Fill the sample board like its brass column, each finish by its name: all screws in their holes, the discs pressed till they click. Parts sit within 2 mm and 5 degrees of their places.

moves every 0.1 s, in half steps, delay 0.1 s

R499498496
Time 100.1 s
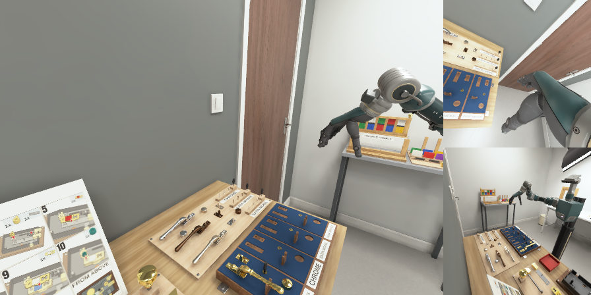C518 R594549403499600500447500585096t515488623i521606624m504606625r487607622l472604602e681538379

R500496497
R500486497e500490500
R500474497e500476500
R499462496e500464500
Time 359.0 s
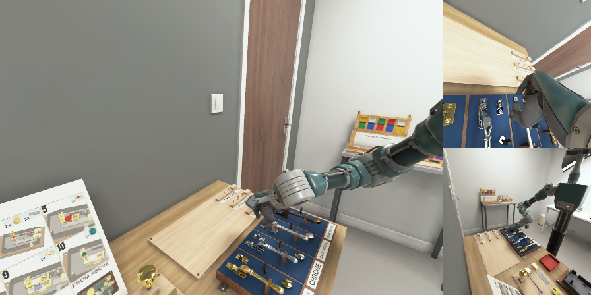C518 R530604389503599511463491592007t518531606i518562608m506544574r491540566l478539559e616558393

R461492594496476501500
R459496595496476501500
R459498595497476500500
R461498594497476500500
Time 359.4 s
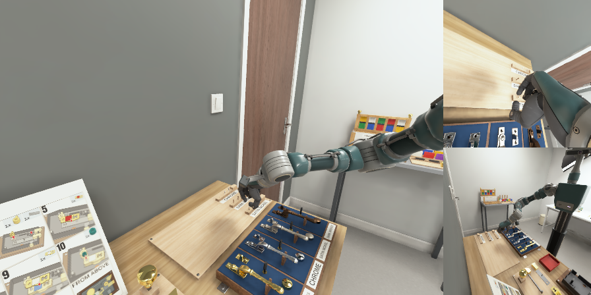C518 R522602410502600508448494585007t518531606i518562608m506544574r491540566l478539559e616551398

R461498594496474498500
R459498595497474500500
R459500595497476500500e465480514
R461506594497476500500
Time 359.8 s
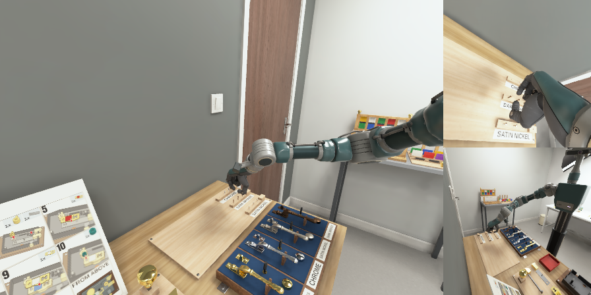C518 R513602430502600506433497574007t518531606i518562608m506544574r491540566l478539559e611547401

R463512590499478498500
R469526572499480498500
R476538550499484498500
R487546529
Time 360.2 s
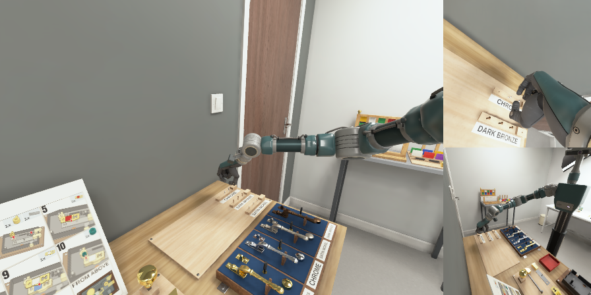C518 R506606448503600504422500563007t518531606i518562608m506544574r491540566l478539559e600546401

R495542512
R500526500501498502500
hold
hold
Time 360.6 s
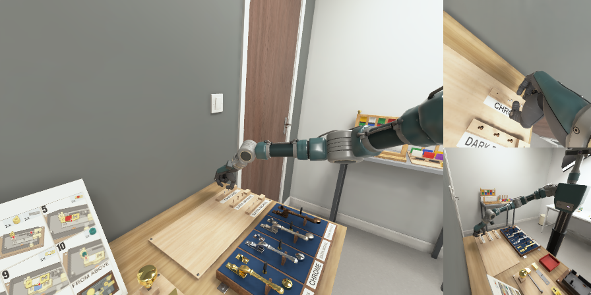C518 R505613451503600504421500561007t518531606i518562608m506544574r491540566l478539559e597548399

hold
R500508497
R500518497
R500522497
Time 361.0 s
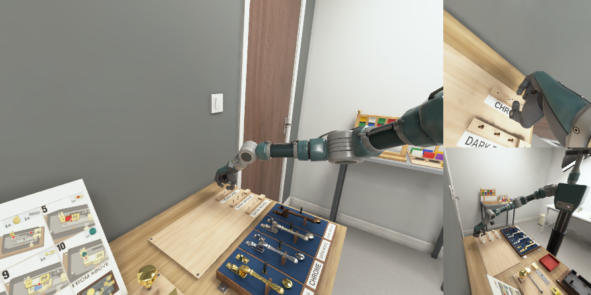C518 R505614451502600504421499561007t518531606i518562608m506544574r491540566l478539559e596548399

R500516497
R502508496502500499500
hold
hold
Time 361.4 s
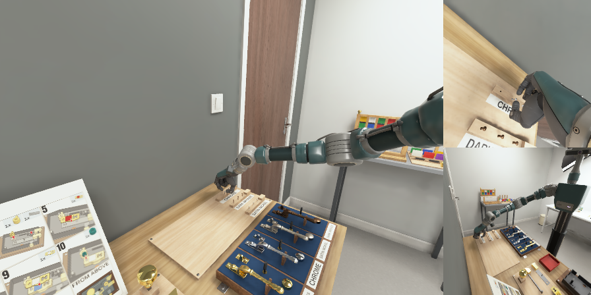C518 R505617451503600504421500561007t518531606i518562608m506544574r491540566l478539559e595549398

Rt500503500i500497500
Rt500505500i500495500
Ri500495500
Ri501495500
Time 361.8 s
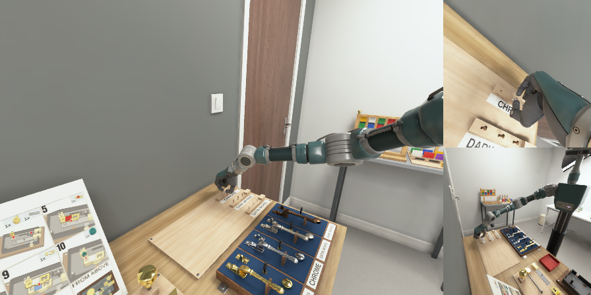C518 R505617451503600504421500561001t518535606i518558608m506544574r491540566l478539559e595549398

Ri501495500
Rt500501500i501495500
Rt500502500i500495499
Rt500503500
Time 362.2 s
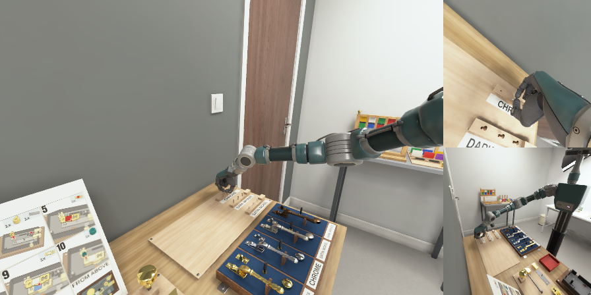C518 R505617451503600504421500561000t518537606i519553608m506544574r491540566l478539559e595549398

Rt500500499i500498499r500500499
Rm500500497r500500497l501500498
R500498497t501502498i501497498
R502492496i500497499m500500497r500500497l500500497
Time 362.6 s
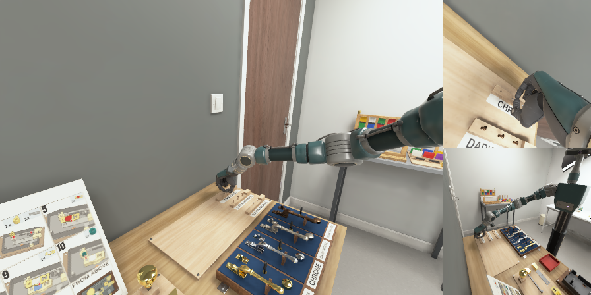C518 R504617451503600504421500561000t517536606i519552607m506544572r491540564l479539558e595549398

R502486496t500503499m500500497
Rr499501498l500501498
R500492497
R500496497
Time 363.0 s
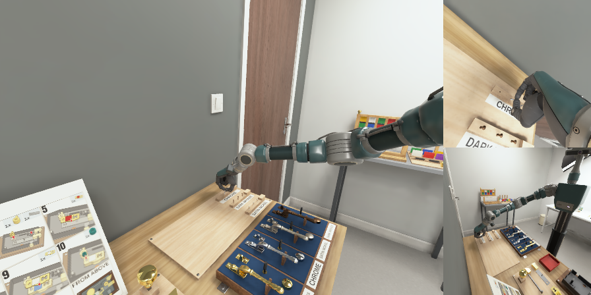C518 R505616451503600504421500561000t517536607i519551608m506544569r490541561l479540555e595549398

Ri500499499
R502496496
R502482496
R503466495
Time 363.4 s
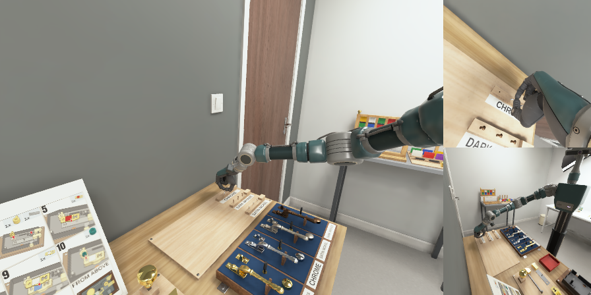C518 R505614451503600504421500561000t517537606i519552608m506544569r490541561l479541555e596548399

R507450484500496500500
R512444467500492500500
R523450440500484500500
R534464415500476500500e570476515
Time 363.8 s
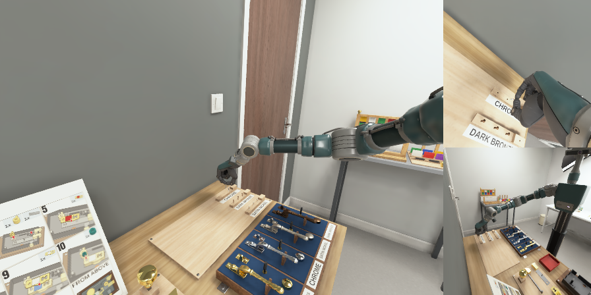C518 R507604445502600505417499556000t517537606i519552608m506544569r490541561l479541555e604545401

R541482399500470500500
R543494395497468500500
R543500392497468500500
R541500392499468498500
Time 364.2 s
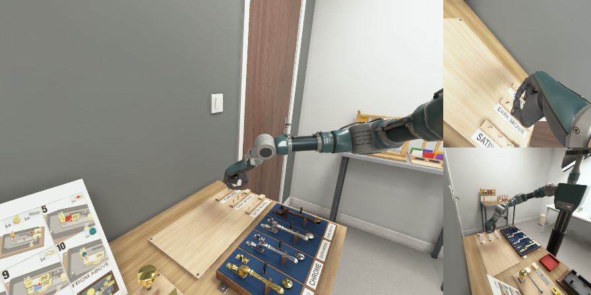C518 R516602424501600506407499536000t517537606i519552608m506544569r490541561l479541555e619540403

R542500391499468498500
R543500392500468500500
R543500392498468501500
R542502396497468500500
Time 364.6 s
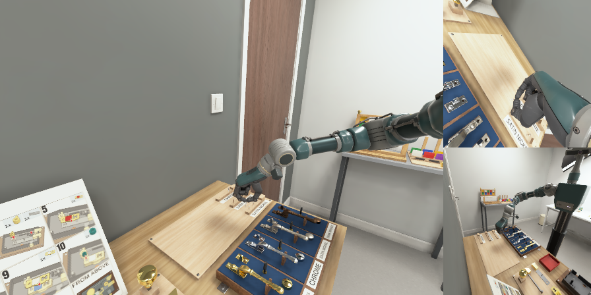C518 R524602402500600506401499514000t517537606i519552608m506544569r490541561l479541555e629536403

R536502406499472498500
R532506419500476500500
R521520447500484500500
R511532473
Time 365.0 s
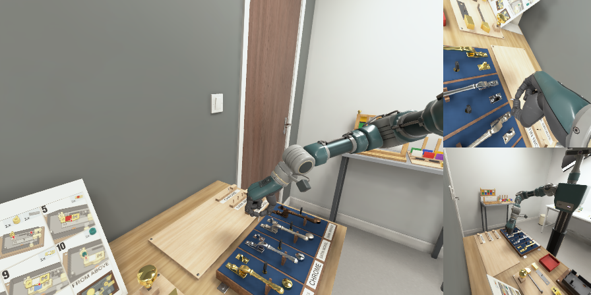C518 R531604386499600506400499497000t517537606i519552608m506544569r490541561l479541555e633535403

R504526489499498498500
hold
hold
hold
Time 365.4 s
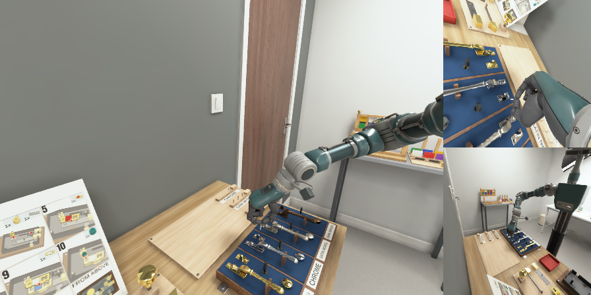C518 R531607385500600506400500496000t517537606i519552608m506544569r490541561l479541555e632536402

R491504495507500496500
R481510492515500493500
R482514491515500493500
R489514493509500495500
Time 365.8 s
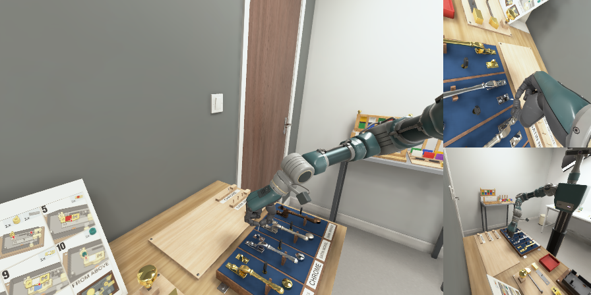C518 R528609384503599513400504496000t517537606i519552608m506544569r490541561l479541555e628541401

R496514495
R500512497502500499500
R502510496
R500510497
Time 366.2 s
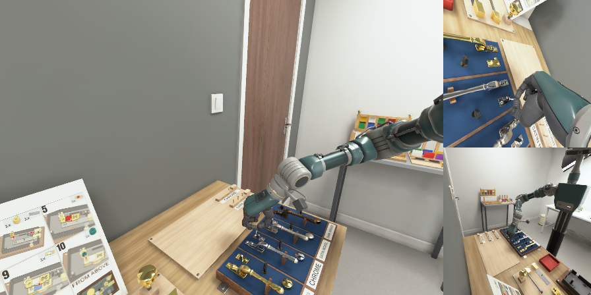C518 R528612384505599515400506496000t517537606i519552608m506544569r490541561l479541555e627544400

R500512497
R500512497
R500512497
R500510497i500499500
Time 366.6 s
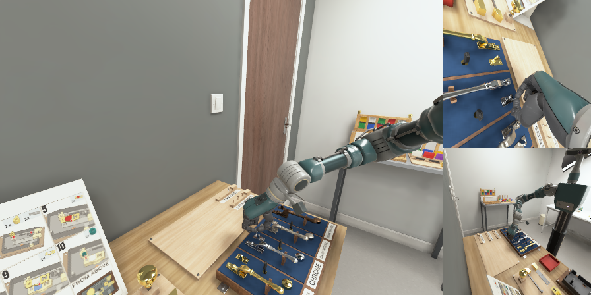C518 R528615384505599515400506496000t517537606i519552607m506544569r490541561l479541555e627545400

Rt500501499
Rt500499500i500501500
Rt500498500i500502500
Rt500498500i500503500
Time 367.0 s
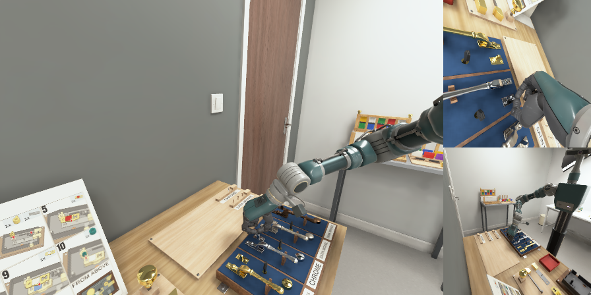C518 R528615384505599515400505496000t517536606i519552608m506544569r490541561l479541555e627545399

Rt500495500i499507500m500500502r500500501l500499501
Rt500498500r500500502l500499502
Ri499505500m500499503l501499503
Rt500501500m500500502r500500502
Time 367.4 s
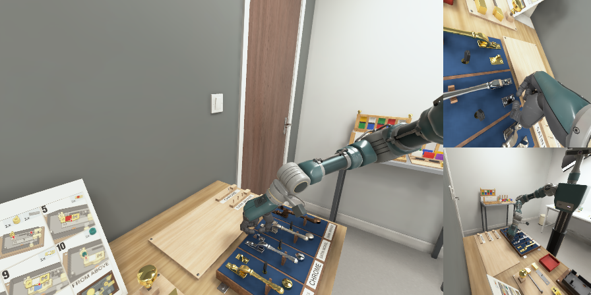C518 R528615384505599515400505496003t517533606i518559608m506543571r490541563l478539557e627545399

Rm500500502r500500502l500500502
Rm500500502r500500502
Rm500500502l500500501
Rr500499501
R502496499t501498500i500502500
R502484499
R500468500t500498500
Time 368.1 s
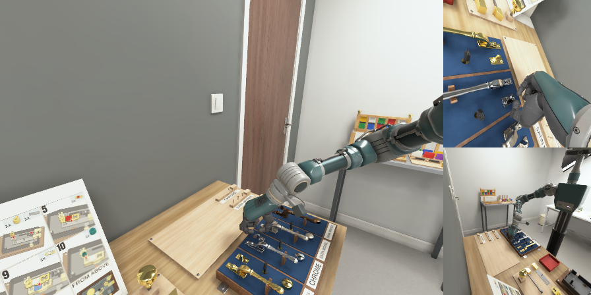C518 R528615384505599515400506496005t518533606i518561608m506543574r490540566l478539559e627545400

R498450510500504500500
R493444526500508500500
R486452553498516501500
R478468580497522503500
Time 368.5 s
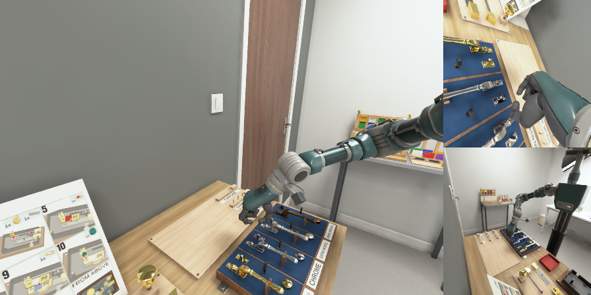C518 R527605388505599514400505500006t517531606i518562608m506543574r490540566l478539559e627540402

R475484596497526503500
R474494601497528503500
R474498601497528503500e478498505
R474498601498528504500
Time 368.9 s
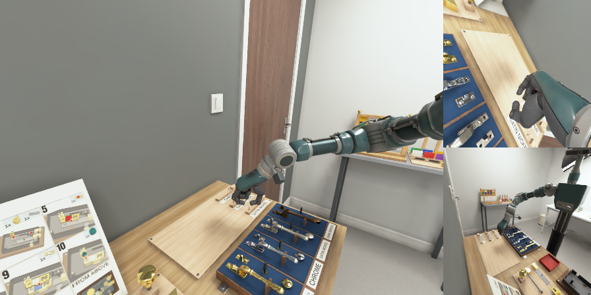C518 R522602409506599510402504519006t517531606i518562608m506543574r490540566l478539559e623539403

R473498600498528504500
R475500598500528503500
R474496601500528503500
R476498600498528504500
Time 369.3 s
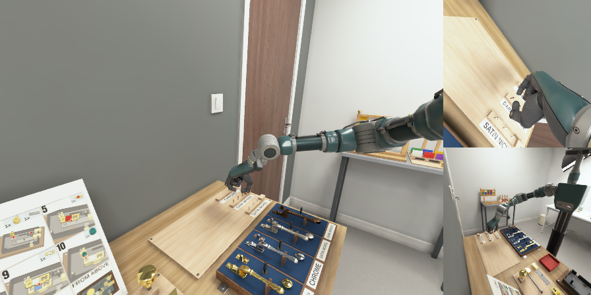C518 R516602430505600507408502539006t517531606i518562608m506543574r490540566l478539559e615541403

R476504597499528506500
R476510594501526504500
R479524579501522502500
R486538558501516502500
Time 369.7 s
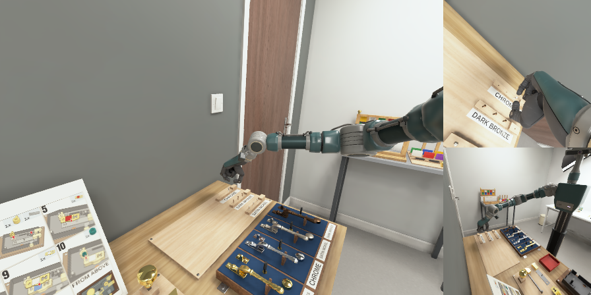C518 R511604451504600504417501556006t517531606i518562608m506543574r490540566l478539559e603544402

R493544532501510502500
R499538514
R501524502
hold
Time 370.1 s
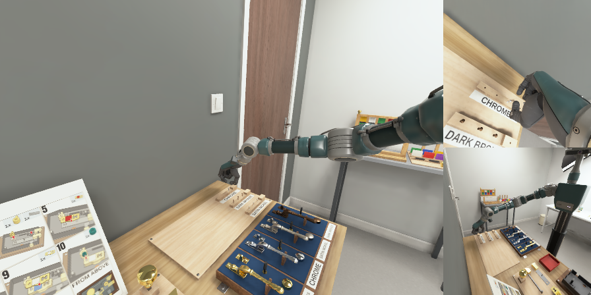C518 R509612458503600503421500561006t517531606i518562608m506543574r490540566l478539559e596547400

hold
hold
R500508497
R500518497
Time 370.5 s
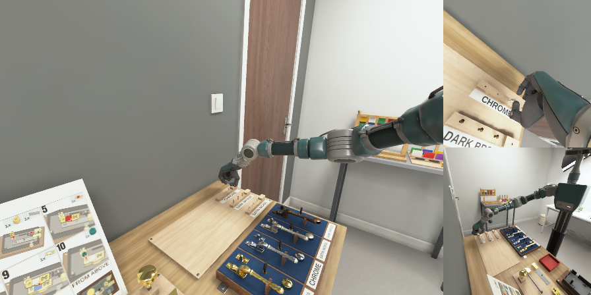C518 R509613458503600504421500561006t517531606i518562608m506543574r490540566l478539559e596547399

R501520494
R501516494
hold
hold
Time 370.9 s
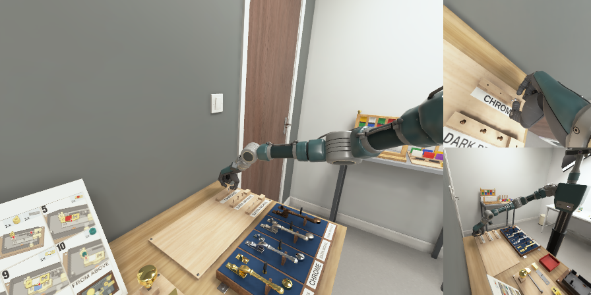C518 R509617458503600504421500561006t517531606i518562608m506543574r490540566l478539559e595549398

R500498497
Rt500505500i500495500
R502498496501500502500
R502496496i500495500
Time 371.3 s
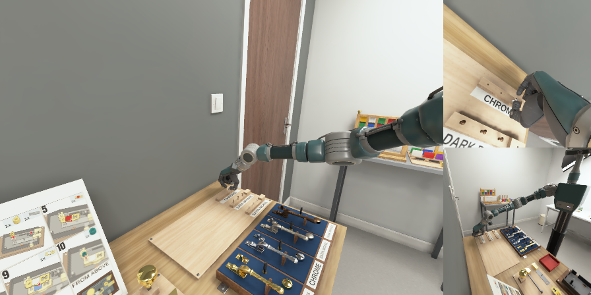C518 R509617458503600504420500561001t517535606i518559608m506543574r490540566l478539559e595549398

Rt500502500i501495500
Ri501495500
Rt500501500i501495500
Rt500502500i500496500
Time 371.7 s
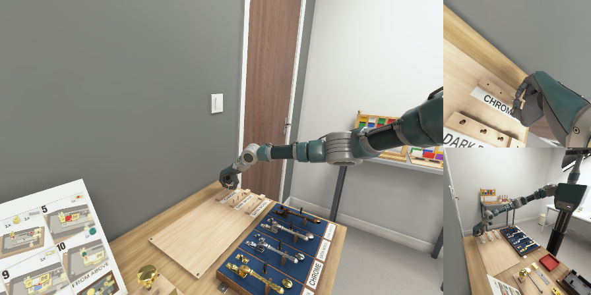C518 R509617458502600504421499561000t517537607i519554608m506543574r490540566l478539559e595549398

Rt500499499i500499499
Rt500501498i500498498m500500498r500501498l500500499
Rm500500497r500500497l500500497
R502496496t500502499i500497499m500500497r500500497
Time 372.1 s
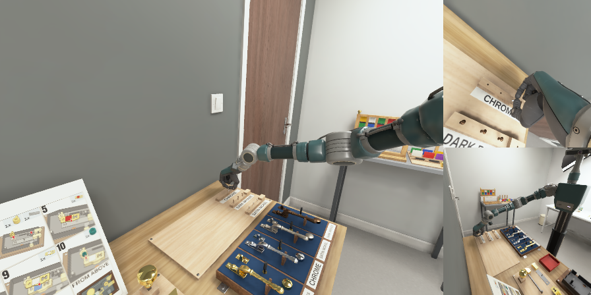C518 R509617458502600504421499561000t517537605i519552607m506543572r490540564l478539558e595549398

R502488496m500500497r500500497
R502486496m500500497r500501498l501501498
R500490497
Rt501503499r500501499
